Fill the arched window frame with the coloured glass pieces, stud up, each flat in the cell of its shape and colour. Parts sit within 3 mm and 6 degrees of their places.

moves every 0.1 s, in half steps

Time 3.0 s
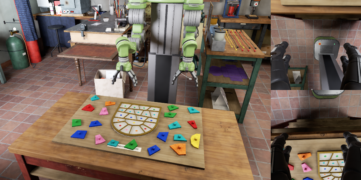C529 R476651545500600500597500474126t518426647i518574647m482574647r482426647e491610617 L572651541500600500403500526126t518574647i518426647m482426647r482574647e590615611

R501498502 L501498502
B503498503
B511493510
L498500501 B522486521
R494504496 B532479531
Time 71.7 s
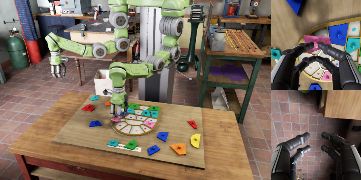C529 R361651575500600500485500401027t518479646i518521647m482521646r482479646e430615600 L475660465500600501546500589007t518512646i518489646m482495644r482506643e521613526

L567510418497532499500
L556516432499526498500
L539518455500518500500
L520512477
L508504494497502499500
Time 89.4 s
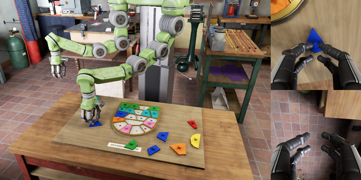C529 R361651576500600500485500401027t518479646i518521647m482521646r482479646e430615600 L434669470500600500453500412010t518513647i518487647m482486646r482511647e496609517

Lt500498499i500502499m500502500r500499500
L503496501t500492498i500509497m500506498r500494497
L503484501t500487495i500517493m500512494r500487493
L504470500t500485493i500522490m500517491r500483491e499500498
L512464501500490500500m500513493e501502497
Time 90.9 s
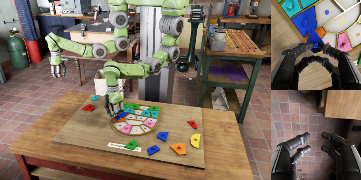C529 R361651576500600500485500401027t518479646i518521647m482521646r482479646e430615600 L467660470499600500574500433007t518511646i518488646m482493644r482504643e517615525

L580500505502418499500
L582500506502418499500
L583500507502418499500
L582500510501418497500
L581500513501420497500
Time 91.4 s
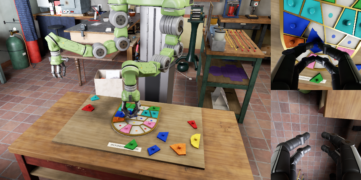C529 R361651576500600500485500401027t518479646i518521647m482521646r482479646e430615600 L489660472500600500600500504007t518511646i518488646m482493644r482504643e531614534

L577506514500422500500e538506533
L573514514500428500500e534514530
L554518512502448499500e522512523
L532516507502468499500e512506512
L514510502499486498500e504504505
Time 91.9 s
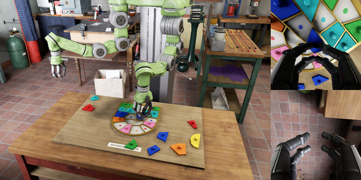C529 R362651576500600500485500401027t518479646i518521647m482521646r482479646e430615600 L503664475500600500586500551007t518511646i518488646m482493644r482504643e539616541

L505504502499496498500e500500500
Le499500498
L501498502
hold
L501502502500502500500
L501508502
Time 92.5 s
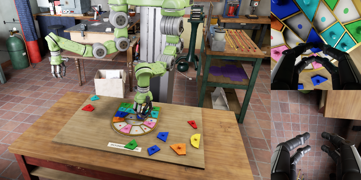C529 R361651576500600500485500401027t518479646i518521647m482521646r482479646e430615600 L503665475500600500586500552007t518511646i518488646m482493644r482504643e539616542

L503512501
L503514501
L503512501
L501508502
hold
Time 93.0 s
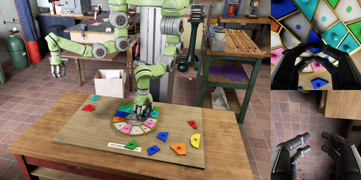C529 R361651575500600500485500401027t518479646i518521647m482521646r482479646e430615600 L503668475500600500586500551007t518511646i518488646m482493644r482504643e539618542

hold
L503500501
hold
Lt500489495i500516493m500509496r500491496
L503498501t500496499i500506498m500503499r500497499
L503496501t500501500i500499500m500499500r500501500
Lt500501500i500499500m500499500r500501500
Lt500502500i500498500m500498500r500502500
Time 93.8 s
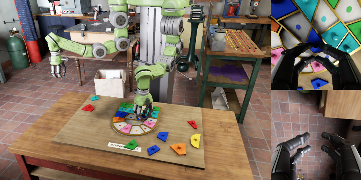C529 R361651575500600500485500401027t518479646i518521647m482521646r482479646e430615600 L503668475500600500586500551012t518513647i518486647m482491644r482506644e539618542

Lt500502500i500498500m500498500r500502500
L501496502t500505499i500495499m500494500r500507500
L501486502t500507500i500494500m500491502r500511502
L504474498m500491502r500511502
L507474486500492500500t500503500r500508502
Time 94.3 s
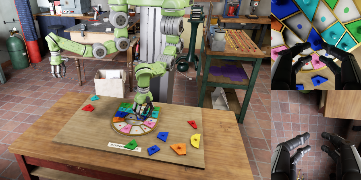C529 R361651576500600500485500401027t518479646i518521647m482521646r482479646e430615600 L503664474500600500585500552025t518520647i518480647m482482646r482517645e539616541

L512480468500482500500i500499500m500496501r500505501
L519488438500464500500
L528496409500448500500
L533500392500438500500
L535500386498434501500
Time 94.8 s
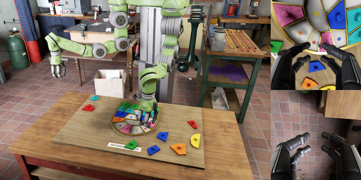C529 R361651576500600500485500401027t518479646i518521647m482521646r482479646e430615600 L508663456501600501561499579026t518521647i518479647m482480646r482520646e536611526

L533498387496432502500
L531498388496432500500
L530502393497436499500
L527506401497440499500
L519512427496456500500
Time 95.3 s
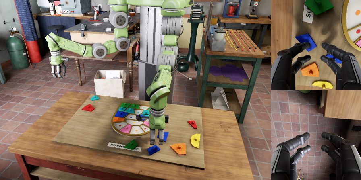C529 R362651575500600500485500401027t518479646i518521647m482521646r482479646e430615600 L517664424500600502500498600026t518521647i518479647m482479647r482520646e534601500

Re497498499 L511514457496474500500e500496462
L507508481496488500500
L503500496
L501498502498500501500
hold
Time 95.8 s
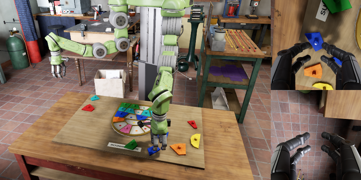C529 R362651576500600500485500401027t518479646i518521647m482521646r482479646e430615600 L518666420500600500492500600026t518521647i518479647m482479647r482520646e534600495

hold
hold
L501498502
hold
L500496504
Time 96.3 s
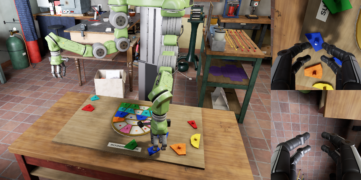C529 R362651575500600500485500401027t518479646i518521647m482521646r482479646e430615600 L517666420500600500492500600026t518521647i518479647m482479647r482520646e534600495

hold
hold
L501500502
hold
L501504502t500495500i500505500m500505500r500496501
L501512502
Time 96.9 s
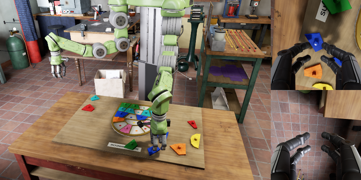C529 R362651575500600500485500401027t518479646i518521647m482521646r482479646e430615600 L517666420500600500492500600024t518520647i518480647m482480647r482520646e534600495

L501516502t500495500i500505500m500505500r500495500
L501514502t500495500i500506500m500505500r500494500
L501508502t500495500i500506500m500505500r500494500
Lt500495500i500506500m500505500r500495500
Lt500497499i500505498m500504498r500496498
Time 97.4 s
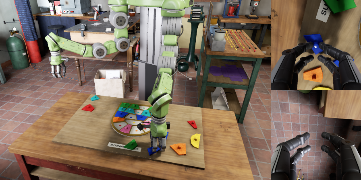C529 R362651575500600500485500401027t518479646i518521647m482521646r482479646e430615600 L517669420500600500492500600010t518513647i518487647m482488647r482512647e534602495

Lt500492496i500512494m500510495r500490495
Lt500488493i500519490m500515492r500484491
Lt500487494m500514493r500486493
L501492502t500486494i500519491m500513494r500487494
L501478502
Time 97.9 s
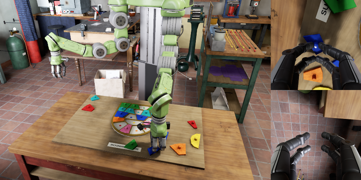C529 R362651575500600500485500401027t518479646i518521647m482521646r482479646e430615600 L517669420500600500492500600007t518512646i518489646m482494643r482506643e534601495

L502466510500502500500
L502462523500508500500
L502468546500520500500
L503476572500534500500
L504486593500544500500
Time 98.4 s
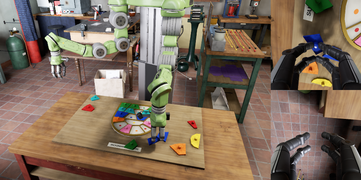C529 R362651575500600500485500401027t518479646i518521647m482521646r482479646e430615600 L517661429500600499507501600007t518512646i518489646m482494643r482506644e535603505

L503494605502550499500
L502498607502552499500
L502500607503552501500
L501506606504550500500
L498514600504548498500
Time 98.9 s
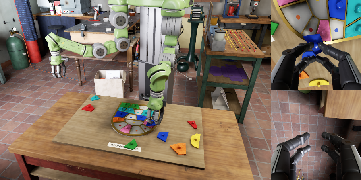C529 R362651576500600500485500401027t518479646i518521647m482521646r482479646e430615600 L518660454500600499548501588007t518512646i518489646m482494643r482506644e540610531

L499518582502540499500
L502520556503528501500
L502516532503516501500
hold
hold
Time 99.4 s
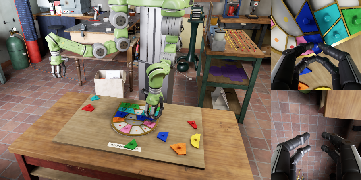C529 R361651576500600500485500401027t518479646i518521647m482521646r482479646e430615600 L517664470500600500570500572007t518512646i518489646m482494643r482506644e543613543

L503500501502500499500
hold
hold
hold
hold
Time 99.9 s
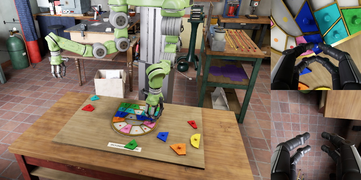C529 R361651576500600500485500401027t518479646i518521647m482521646r482479646e430615600 L518664470500600500570500572007t518512646i518489646m482494643r482506644e543613542

L503502501
hold
hold
hold
L501502502500504500500
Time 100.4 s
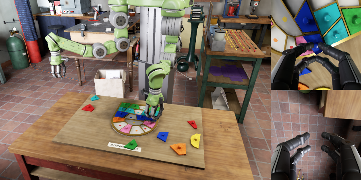C529 R361651575500600500485500401027t518479646i518521647m482521646r482479646e430615600 L518665470500600500570500571007t518512646i518489646m482494643r482506644e543613542

L500506500500508500500
Re499498498 L500510500e499518498
L500514500
L501512502
L503508501
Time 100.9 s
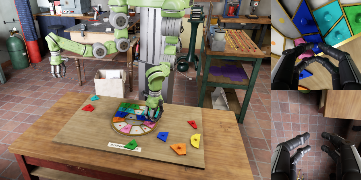C529 R361651575500600500485500401027t518479646i518521647m482521646r482479646e430615600 L517668470500600500572499569007t518512646i518489646m482494643r482506644e542616542

L503504501
Le500512500
hold
hold
Lt500490496i500514494m500509496r500491496
L503498501t500496499i500505499m500503499r500497499
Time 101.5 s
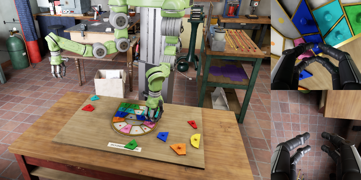C529 R361651575500600500485500401027t518479646i518521647m482521646r482479646e430615600 L517668470500600500572499569007t518512646i518488646m482494643r482506644e542617542

Lt500501500i500499500m500499500r500501500
L501498502t500501500m500499500r500501500
L501498502t500502499i500499499m500498499r500502499
L503496501t500502500i500498500m500498500r500502500
L503484501t500505500i500494500m500493501r500507501
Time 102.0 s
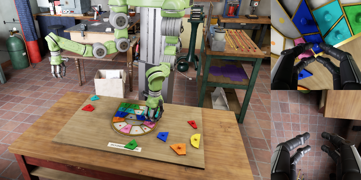C529 R361651575500600500485500401027t518479646i518521647m482521646r482479646e430615600 L517667470500600500572499569014t518515646i518486646m482491644r482509644e542617542

L505474502t500506500i500493500m500490502r500510502
L515474499m500490502r500510502
L532482498500496500500m500493502
L565490494498492501500m500496501r500504501
L594496489500490500500
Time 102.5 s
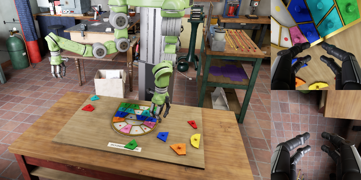C529 R361651576500600500485500401027t518479646i518521647m482521646r482479646e430615600 L528663469500600500570500572025t518521646i518479646m482480646r482519646e544615543

L611500488500488500500
L617498485500486500500m500499500r500501500
L617500485500484500500
L617500485499486498500
L613504487499486498500
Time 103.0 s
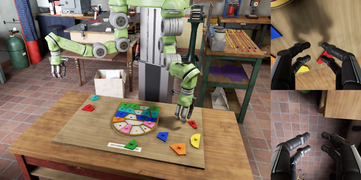C529 R362651575500600500485500401027t518479646i518521647m482521646r482479646e430615600 L559663465499600500560500580026t518521646i518479646m482479646r482521646e549615540

L603510489499488498500
L576514493501490497500
L547514496
L521510497499498498500
hold
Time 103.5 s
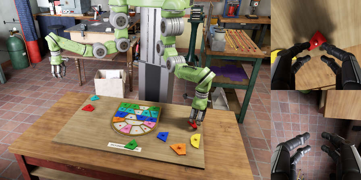C529 R362651575500600500485500401027t518479646i518521647m482521646r482479646e430615600 L573666463499600500555500584026t518521646i518479646m482479646r482521646e554616536

L501498502
hold
L501500502t500498500i500502500m500502500r500498500
L500508500t500496500i500504500m500504500r500496500
L500516500i500504500
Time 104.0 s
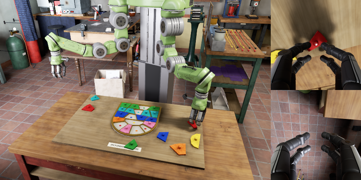C529 R362651575500600500485500401027t518479646i518521647m482521646r482479646e430615600 L573667463500600500555500584021t518518646i518481646m482482646r482518646e554617536

L501516502t500496500i500504500m500504500r500496500
L501512502t500496500i500504500m500504500r500496500
Lt500496500i500504500m500504500r500496500
Lt500496500i500504500m500504500r500496500
Lt500496500i500505500m500504500r500496500
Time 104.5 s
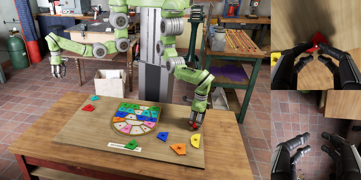C529 R362651575500600500485500401027t518479646i518521647m482521646r482479646e430615600 L573669463500600500555500584011t518513646i518486647m482487646r482513646e554618536

Lt500499499i500503499m500502499r500498499
Lt500494497i500510495m500508496r500492496
L501498502t500489495i500517492m500515493r500485493
L501484502t500487494i500518491m500515493r500485493
L500472500t500487494i500518492r500488494
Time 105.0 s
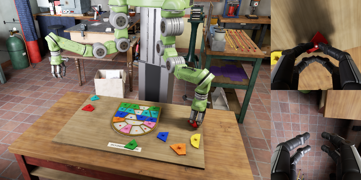C529 R362651575500600500485500401027t518479646i518521647m482521646r482479646e430615600 L573668463500600500555500584008t518512646i518488646m482494643r482506643e554618536

L493466499500508500500m500512495
L481464498500522500500
L463472493500542500500
L446484488500558500500
L433492485500568500500
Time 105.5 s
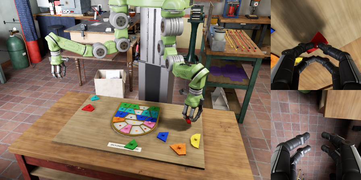C529 R362651575500600500485500401027t518479646i518521647m482521646r482479646e430615600 L563661460501600500581500559008t518512646i518488646m482495644r482506643e552615535

L430496487501574502500
L431498488501576502500
L429500489500574500500
L428500492500574500500
L429500494501574502500
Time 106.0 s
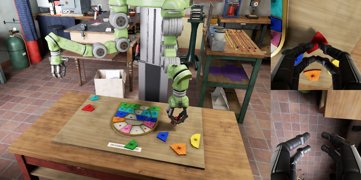C529 R362651575500600500485500401027t518479646i518521647m482521646r482479646e430615600 L543661457501600500600499492008t518512646i518488646m482495644r482506643e547617532

L429498494499574503500
L429498496499574503500
L430498497500574500500
L431498499500574500500
L432498501501574502500
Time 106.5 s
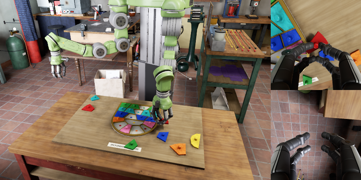C529 R361651575500600500485500401027t518479646i518521647m482521646r482479646e430615600 L523660456501600500570500429008t518512646i518488646m482495644r482506643e541618529

L432498501501574502500
L435500502498574501500
L437500503498574501500
L440506504501572502500
L446512503501566502500
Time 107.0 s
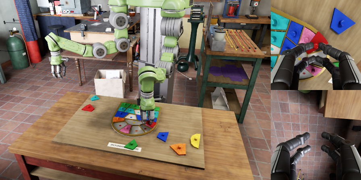C529 R361651575500600500485500401027t518479646i518521647m482521646r482479646e430615600 L507661457501600500515500401008t518512646i518488646m482495644r482506643e535620525

L461516503500548500500
L478516504498528501500
L492510502499512503500
L501502502
hold
